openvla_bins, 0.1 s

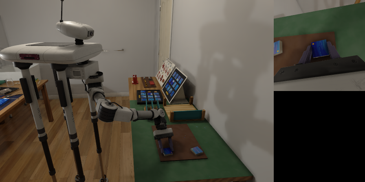R 179 349 992, 18 89 -41, -98 11 -19, 49. Base. Camera 725, -2 -93 -38

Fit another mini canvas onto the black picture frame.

128 123 126 128 128 128 92 128 128 128
